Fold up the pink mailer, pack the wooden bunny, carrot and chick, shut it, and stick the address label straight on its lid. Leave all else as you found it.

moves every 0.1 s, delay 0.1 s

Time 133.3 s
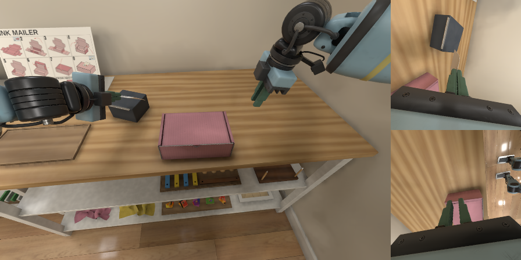C547 R545576347486598513505514401014e607531286 L446573353515553583510415552000e372530268 E500547

L553501487501492500500e541494542
L553501487501492500500e548491541
L554500487502493500500e555486538
L553501486501493500500
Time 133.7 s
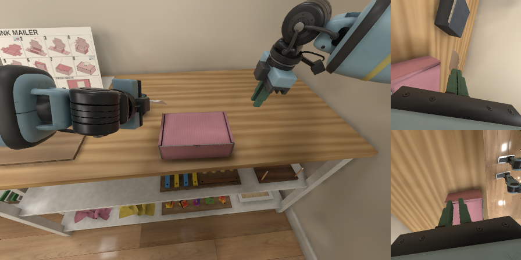C547 R545576347486598513505514401014e608531286 L469573347506552585503414551000e392525285 E500547

L553500486501493500500
L553501487501493500500
L553503489501494501500e566500520
L553509493501496501500
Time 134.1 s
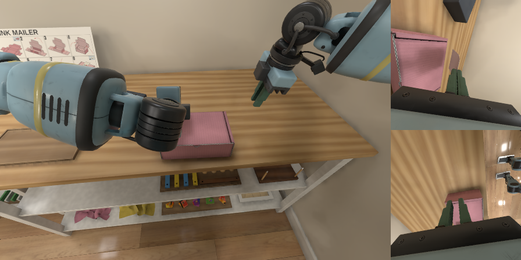C547 R545576347486598513505514401014e608531286 L492573342497550586498414550000e419525296 E500547

L550513497501497500500
L531510499
hold
L500500500
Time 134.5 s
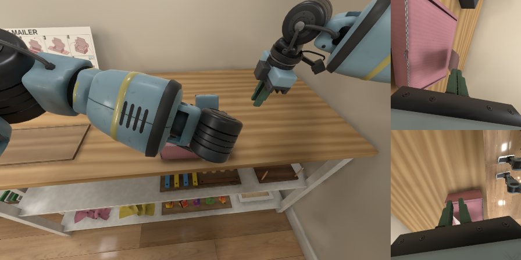C547 R545576347486598513505514401014e607531286 L505577341494550587497413550000e434528299 E500547

hold
R497501501500500500486 L500501500
R480505504 L501507501
R461509508500501500500 L501514502
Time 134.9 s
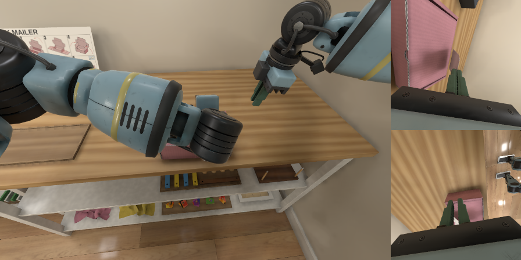C547 R542576348486598513505514401000e605531288 L505578341495550587497413550000e434529299 E500547

R451511510 L500516499
R451511510 L500516495
R452512509 L501515492
R453514509 L501515491
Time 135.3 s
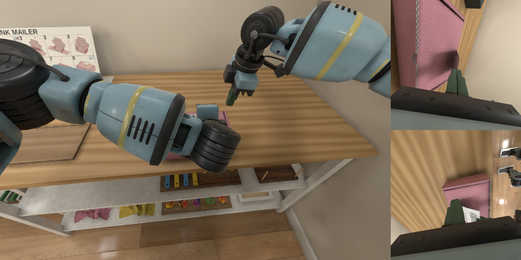C547 R521581352486598513504513401000e588533295 L506585339495550587497413550000e436533300 E500547

R456523506e461507511 L500515492
R463531503500501500500 L500516493
R475531501 L501516494
R486527500 L501516496
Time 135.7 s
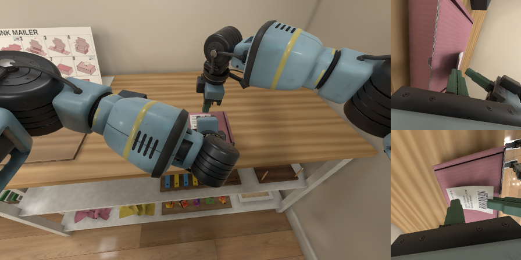C547 R506593354486598512504513401000e574538299 L506592336495550587497413550000e438537300 E500547

R494521500 L501509498
R498517500 L500504499
R500510500
hold
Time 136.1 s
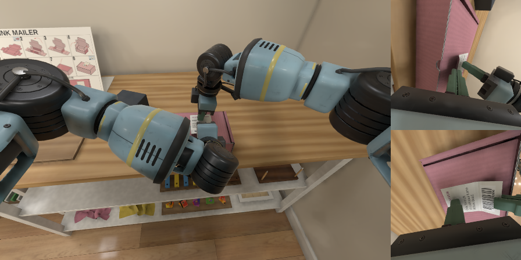C547 R504599354486598513503514401000e573541300 L506594336495549587497413549000e438539301 E500547

L500500500499500500500
hold
hold
L500498500500500500512
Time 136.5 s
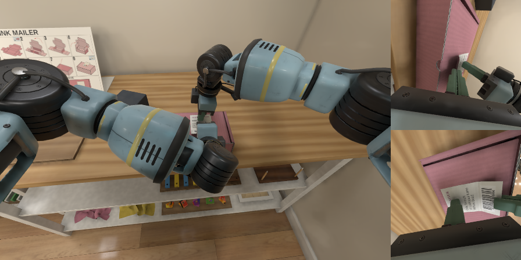C547 R504599354486598513503514401000e573541300 L506594336495550586497413550000e438539300 E500547

L500496498
L500492488e504490499
R501504500 L497489478499500500504e504478498
R501494499 L483486481496500499500e485473497
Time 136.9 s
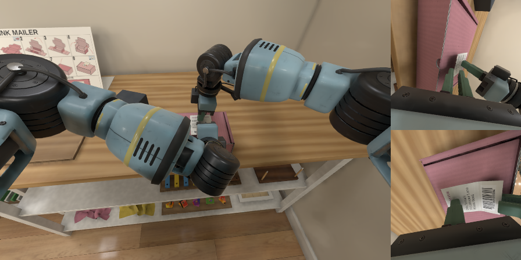C547 R504598354486598513503514401000e573541300 L506591331495550586497414550016e439534300 E500547

R501485495 L467486491493500498505
R500485483 L456485498491500498500
R501496471 L453487500490500498505
R502504478 L454485501490500498500
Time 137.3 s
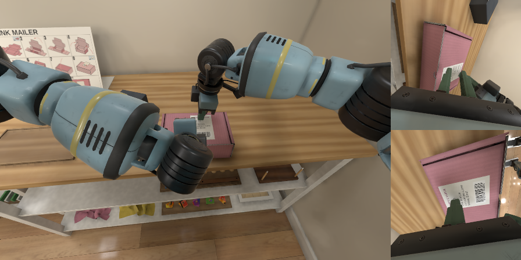C547 R504595347486598513503514401000e578538299 L489585329497560580495420560026e419527297 E500547

R502511491 L454486501490500498505e441488478
R500515498 L453487502490501497500e442490472
R499513499 L453487502490501497504e445492468
R500508499 L453486501490500497500e449495465
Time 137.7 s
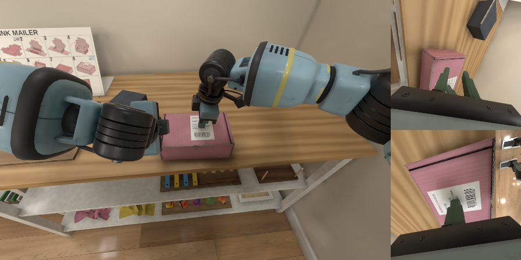C547 R505599345486598513503514401000e579540298 L469580329501571570493430571035e394522285 E500547

R500503499 L454485501490500498505
R500494497 L454486501490500498500
R500484493 L457487502491500498500
R501484482 L473492501494500498500
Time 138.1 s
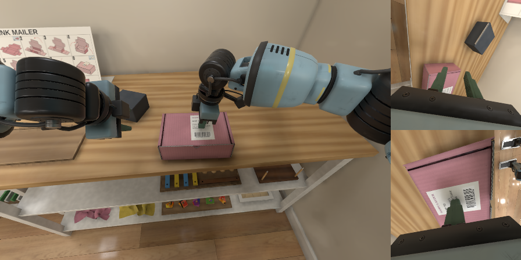C547 R505596343486598513504513401000e580539298 L450573330503580559490441580040e376523270 E500547

R502494472 L491497500
R503505479
R501512492
R500515498
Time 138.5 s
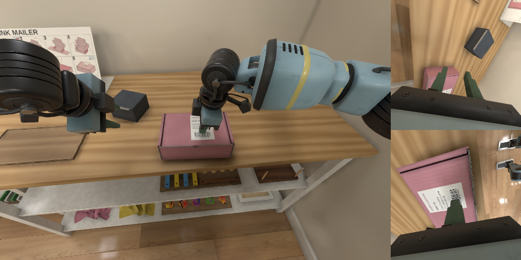C547 R505597335486598513503514401000e584539297 L447572330504582558490443581040e374523268 E500547

R499514499
R500508500
R500505500
hold
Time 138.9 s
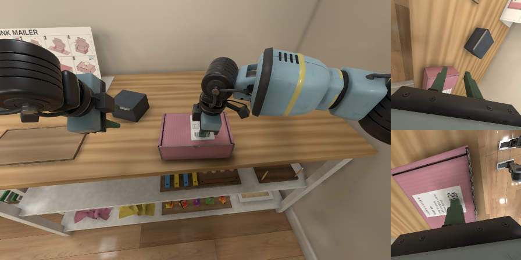C547 R505599335486598513503514401000e584540297 L447572330504582558490443581040e374523268 E500547

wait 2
R500485500500500500512e500487499
R503466500
R513457501
R527464500
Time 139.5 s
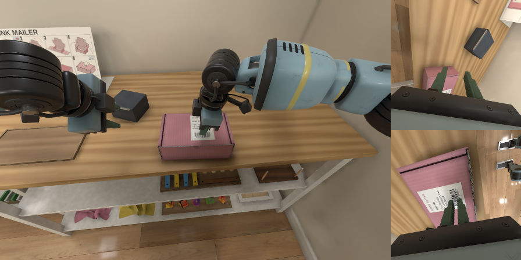C547 R506591335486598513503514401012e586534296 L447573330504582558490443581040e374523268 E500547

R538472502500500500503
R543479502500500500511
R545483502
R545483502499500500509
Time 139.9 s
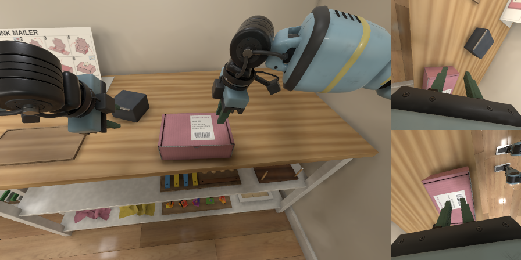C547 R523579336486598514503514401023e600530290 L447573330504582558490443581040e374523268 E500547

R545483502
R545483502500500500508
R545483502e527495480
R543485502e524496481
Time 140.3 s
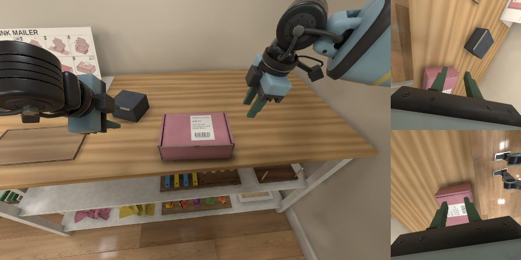C547 R542572337485598513503514401040e612529282 L447573330504582558490443581040e374523268 E500547

R527491501e513497489
R509497501
hold
hold
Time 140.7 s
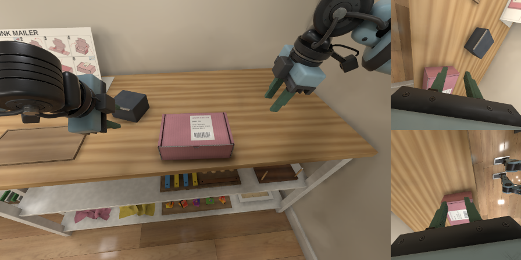C547 R551569337485598513503514401040e616528279 L447573330504582558490443581040e374523268 E500547

hold
hold
hold
R501500500
hold
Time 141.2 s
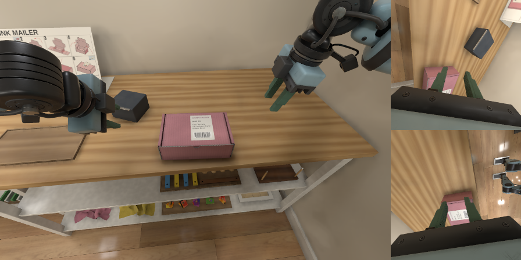C547 R551569337486598513503514401040e616528279 L447573330504582558490443581040e374523268 E500547

hold
hold
hold
hold
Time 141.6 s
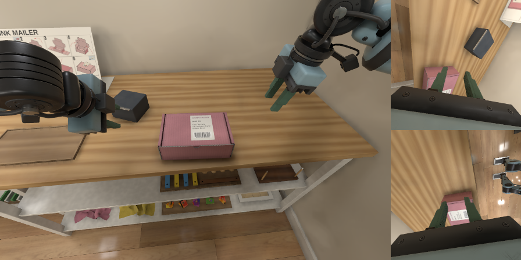C547 R551569337486598513503514401040e616528279 L447573330504582558490443581040e374523268 E500547

hold
hold
hold
hold
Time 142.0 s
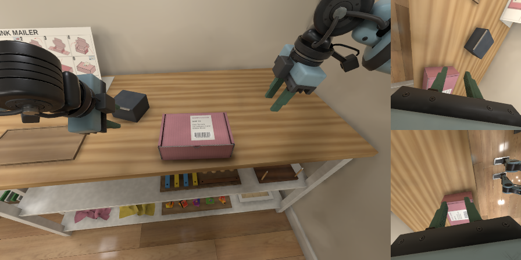C547 R551569337486598513503514401040e616528279 L447573330504582558490443581040e374523268 E500547

done
